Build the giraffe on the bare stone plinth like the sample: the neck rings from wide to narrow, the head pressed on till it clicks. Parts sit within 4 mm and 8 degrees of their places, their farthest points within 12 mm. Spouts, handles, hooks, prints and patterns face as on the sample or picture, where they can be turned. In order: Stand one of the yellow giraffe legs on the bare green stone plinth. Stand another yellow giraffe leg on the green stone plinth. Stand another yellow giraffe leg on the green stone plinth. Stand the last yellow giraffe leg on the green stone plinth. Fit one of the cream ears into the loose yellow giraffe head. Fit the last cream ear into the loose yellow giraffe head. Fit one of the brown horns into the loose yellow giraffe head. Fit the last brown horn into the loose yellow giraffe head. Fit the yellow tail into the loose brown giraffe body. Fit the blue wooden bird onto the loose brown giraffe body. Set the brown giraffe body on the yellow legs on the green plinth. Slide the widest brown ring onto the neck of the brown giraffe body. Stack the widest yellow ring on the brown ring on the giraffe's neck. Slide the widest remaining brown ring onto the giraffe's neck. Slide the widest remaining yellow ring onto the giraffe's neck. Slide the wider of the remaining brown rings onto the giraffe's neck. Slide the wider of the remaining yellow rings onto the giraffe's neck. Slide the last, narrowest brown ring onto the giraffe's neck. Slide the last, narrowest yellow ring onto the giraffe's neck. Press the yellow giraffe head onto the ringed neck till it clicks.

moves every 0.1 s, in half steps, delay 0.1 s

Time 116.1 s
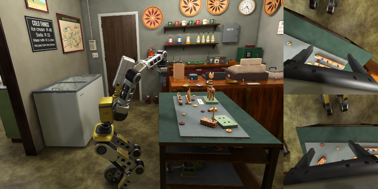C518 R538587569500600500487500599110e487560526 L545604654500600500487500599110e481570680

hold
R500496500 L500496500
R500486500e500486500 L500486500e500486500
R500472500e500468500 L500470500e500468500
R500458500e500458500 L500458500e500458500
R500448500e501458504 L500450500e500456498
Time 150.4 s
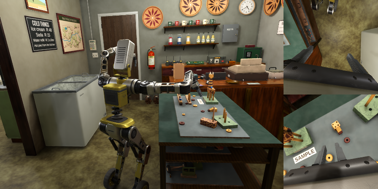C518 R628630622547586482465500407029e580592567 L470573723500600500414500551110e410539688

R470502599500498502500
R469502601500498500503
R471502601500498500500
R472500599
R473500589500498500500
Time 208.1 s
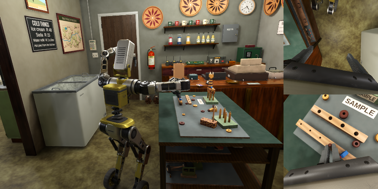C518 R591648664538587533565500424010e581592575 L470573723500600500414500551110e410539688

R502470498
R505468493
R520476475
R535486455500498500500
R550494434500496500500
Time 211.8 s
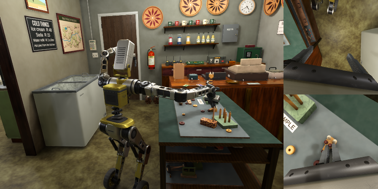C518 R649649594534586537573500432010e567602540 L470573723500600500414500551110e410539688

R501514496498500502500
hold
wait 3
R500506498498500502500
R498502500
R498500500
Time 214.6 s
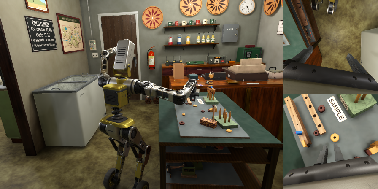C518 R607642626516587548595500469025e564603537 L470573723500600500414500551110e410539688

R424500566500476500500
R431500559500478500500
R443500546500482500505
R463500531502488500500
R479500519502492500500
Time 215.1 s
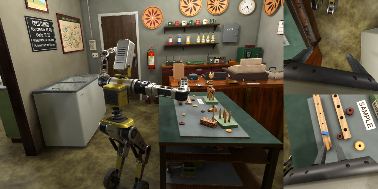C518 R591642640507587550599500487030e569600543 L470573723500600500414500551110e410539688

R489502508
R495500505
hold
R500500500
hold
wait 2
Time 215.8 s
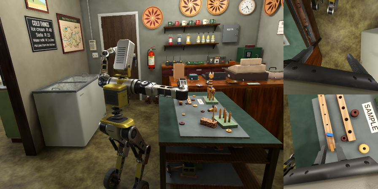C518 R589642641506586550599500488030e570600543 L470573723500600500414500551110e410539688

R500508500
R500516500500498500500
R500528500
R500536498
R500532498
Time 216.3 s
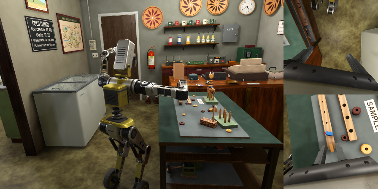C518 R589648641505586550599500489030e569600543 L470573723500600500414500551110e410539688

R500520500
R500508500
R500502500
hold
R500500500498500500470
hold
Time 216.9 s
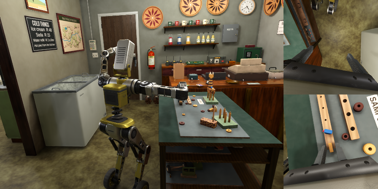C518 R589651641505586550599500489030e570600543 L470573723500600500414500551110e410539688

hold
hold
R500498500
R500490500
R500480500
R500474500
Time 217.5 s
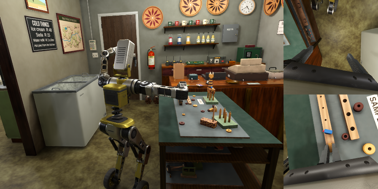C518 R589649641506587549599500489010e570600543 L470573723500600500414500551110e410539688

R500470500
R500466500
R500464502500502500500
R500460502500508500500
R500460498500516500500
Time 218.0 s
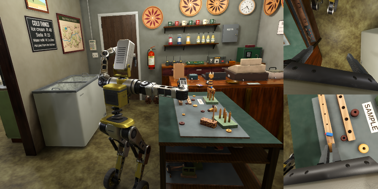C518 R589640641506587549599500488010e570599544 L470573723500600500414500551110e410539688

R506468489500524500500e495508495
R511478477500530500500e490514486
R519488466500534502500
R522496457500536500500
R526504449500538500500
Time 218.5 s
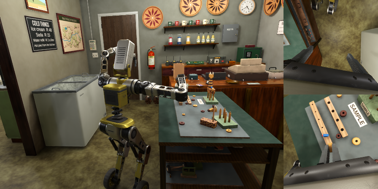C518 R592633635519587546593500462010e567602540 L470573723500600500414500551110e410539688

R528506445500538500500
R528508445500538500500
R528506445500538500500
R528506447500538500500e479516479
R528506445498538500500e481518481
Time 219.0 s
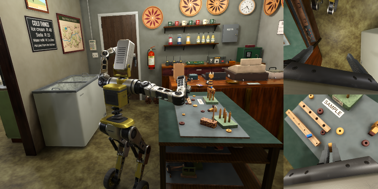C518 R600635620534587537573500432010e560606533 L470573723500600500414500551110e410539688

R528506445498538500500
R528506447500538500500
R526508447500538500500
R524508445500538500500
R520506444500538500500
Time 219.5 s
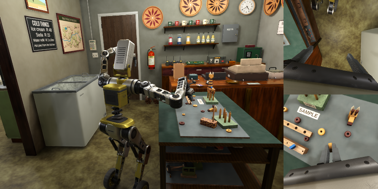C518 R607637605545587522544500410010e555608528 L470573723500600500414500551110e410539688

R516506444500538500500
R511506441498538500500e483512490
R507506440498538500500
R502506442500538500500
R498506441500538500500
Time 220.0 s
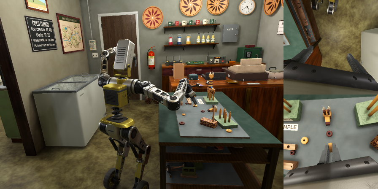C518 R610638589550587505509500400010e550610525 L470573723500600500414500551110e410539688

R496506441500538500500
R497508439500538500500
R497506439500538500500e483506491
R494506441498538500500e483512491
R494506441498540500500
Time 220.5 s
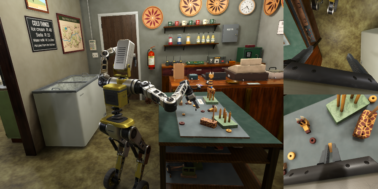C518 R610640573548587487473500404010e545612522 L470573723500600500414500551110e410539688

R497506439500538500500e483492490
R497508439500538502500e486480488
R496506441500538500500e486474488
R496506447500534500500e486472488
R495504453500530500500e486472488
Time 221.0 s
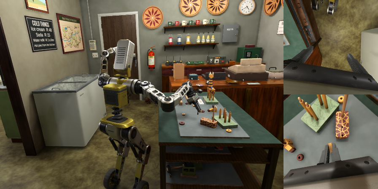C518 R609642556540587470440500420010e540607518 L470573723500600500414500551110e410539688

R497502467500520500500e491478493
R500502484500510500500e495484495
R501502492500506500500
hold
hold
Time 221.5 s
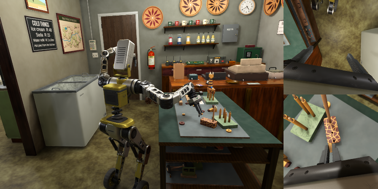C518 R608643550535587465429500429010e539603517 L470573723500600500414500551110e410539688

hold
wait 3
R501502490
R505506480
R506510473500502500500
R506514473
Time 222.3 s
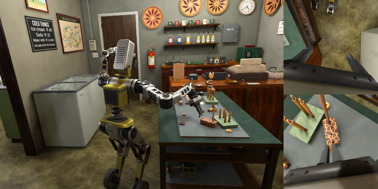C518 R609643547535587465429500429010e537603516 L470573723500600500414500551110e410539688

R504516484
R503514496
R500512498
R500514500
R500516498
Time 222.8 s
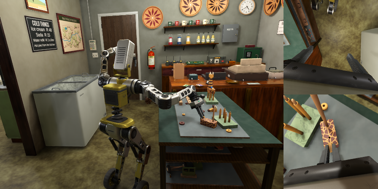C518 R609647544535587465429500430010e536604516 L470573723500600500414500551110e410539688

R500516498
R500512498
hold
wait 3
R500512498
R500516498
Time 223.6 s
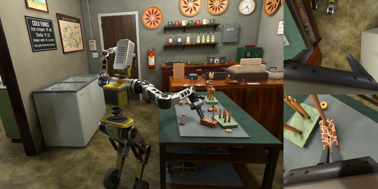C518 R609649544536586464429500430010e536603516 L470573723500600500414500551110e410539688

hold
hold
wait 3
R500512498
R500506500
R500502500
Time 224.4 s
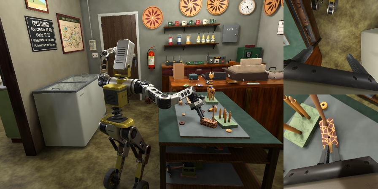C518 R609649544536586464429500430010e536603516 L470573723500600500414500551110e410539688

R500500500
hold
R500500500500500500514
hold
hold
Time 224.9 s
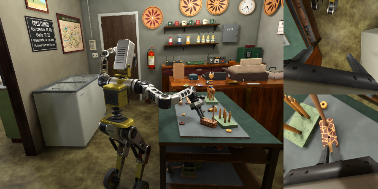C518 R609649544535587464429500430024e536603516 L470573723500600500414500551110e410539688

hold
R500498502
R497488504e500506500
R493476507
R490466511500498500500
R490462515500494500500
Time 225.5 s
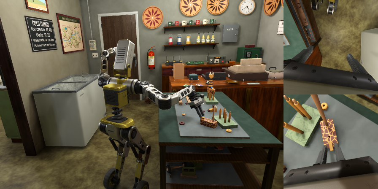C518 R608644546536587465429500429024e536603516 L470573723500600500414500551110e410539688

R491476521500486500500
R494492527500478500500
R495500532500470500500
R495500538500464500500e492510499
R494500542500462500500
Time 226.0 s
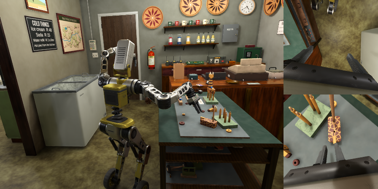C518 R606640554543587474447500415024e535604515 L470573723500600500414500551110e410539688

R496502542500462500500
R494502540500462500500
R494500542500462500500
R494500542500462500500
R494502542500462500500e496508499
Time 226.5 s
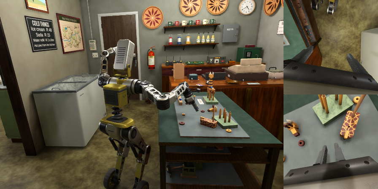C518 R605641565549586491481500402024e533604515 L470573723500600500414500551110e410539688

R494502540500462500500
R494500542500462500500
R494500542500462500500
R494500542502462500500
R494500542502462500500e502506500
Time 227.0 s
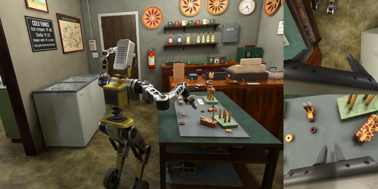C518 R603641576549587509518500402024e533604515 L470573723500600500414500551110e410539688

R494500542500462500500e508508503
R494502542500462500500e511504506
R494502540500462500503e510502503
R492502539500462500500e515502508
R492500541500462500500
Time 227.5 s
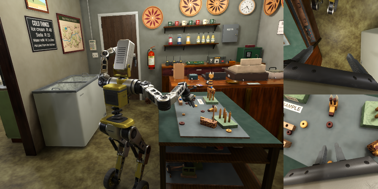C518 R601641588543587526552500414027e536605516 L470573723500600500414500551110e410539688

R494500542500462500500
R494500542500462500500
R494500542500462500500
R492502541500462500500e528504516
R492502539500462500500
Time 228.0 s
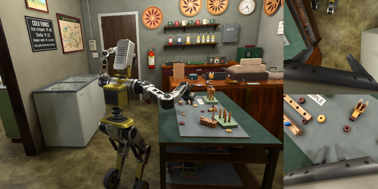C518 R599641599531587539579500439027e542605519 L470573723500600500414500551110e410539688

R494500540500462500500
R494500540500462500500
R492502541500462502500
R492500541500462500500
R494500540500462500500
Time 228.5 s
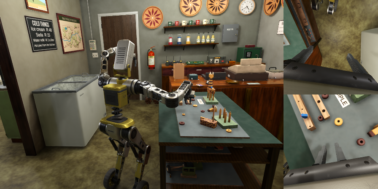C518 R597641610514587547596500471027e551604524 L470573723500600500414500551110e410540688

R494500540502462500500
R492502541502462500500
R492500541500462500500
R492500539500462500500
R492500539500462500500
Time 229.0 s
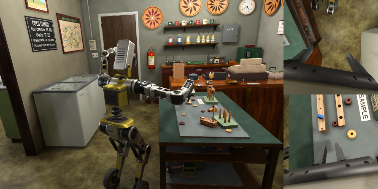C518 R596642622496587550600500508027e561601533 L470573723500600500414500551110e410540688

R492502539500462500500
R494502540500462500500
R494500540500462500503
R492500541500462500500
R492500541500462500500
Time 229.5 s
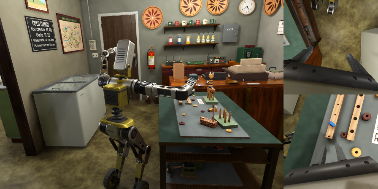C518 R594642633478587545590500543030e571599545 L470573723500600500414500551110e410540688

R494500540500462500500
R494500540500462500500
R492502539500462500500
R492500539500462498500e521484562
R494500540500462498500e519478565
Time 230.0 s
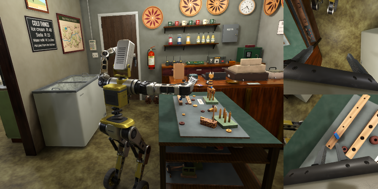C518 R592642644463587534569500573030e578595561 L470573723500600500414500551110e410539688

R494500540500462500500e517486565
R493500535500466500500e512494558
R493502531500472500500
R497500522500480500500
R498500512500488500500
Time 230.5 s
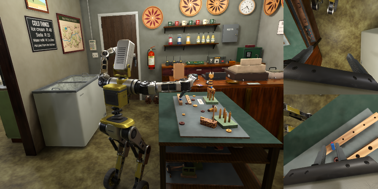C518 R590642653455587522545500589030e581593576 L470573723500600500414500551110e410539688

hold
R500500502500498500500
hold
hold
hold
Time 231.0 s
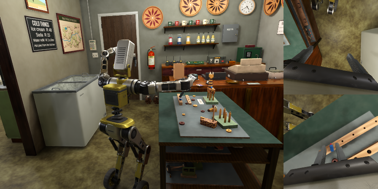C518 R590642653455587521542500591030e582593578 L470573723500600500414500551110e410539688

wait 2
R500508500
R500518500
R500530500
R498536500
R498530500
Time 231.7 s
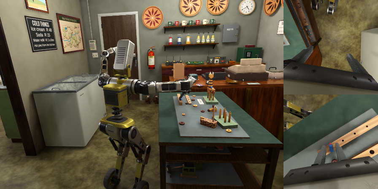C518 R590648653455587521542500591030e582595578 L470573723500600500414500551110e410539688

R500520500
R500510500
hold
R500502500500500500470
hold
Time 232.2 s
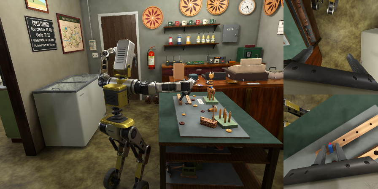C518 R590650653455587521542500591013e582595578 L470573723500600500414500551110e410539688

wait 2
R500500500
R500492500
R500480500
R500470498500502500500
R501466496500504500500
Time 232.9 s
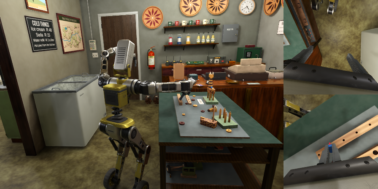C518 R590648653455587521543500591010e582594577 L470573723500600500414500551110e410539688

R504476488500510500500
R505490480500518500500
R508498471500528500500
R509500463500536500500
R510500459502538500500
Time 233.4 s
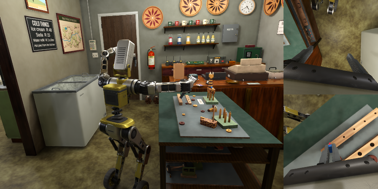C518 R591644648459587529558500582010e580595566 L470573723500600500414500551110e410539688

R512498459500538500500
R512498459500538500500
R510500459500538500500
R510500459500538500500
R510500459500538500500
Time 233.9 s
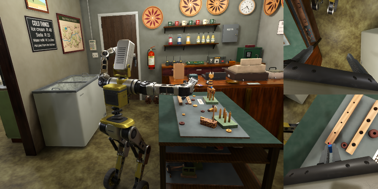C518 R594643636472587542583500555010e573598549 L470573723500600500414500551110e410539688

R512500459500538500500
R512500459500538500500
R510500457500538502500e466516457
R510500457500538502500e466520459
R510500459500538500500
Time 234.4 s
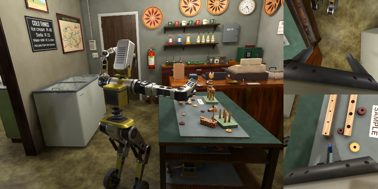C518 R597643625489586549598500521010e564602536 L470573723500600500414500551110e410539688

R512500459500538500500
R512500459500538500500
R510500457498538500500
R510500457498538500500
R512500459500538500500
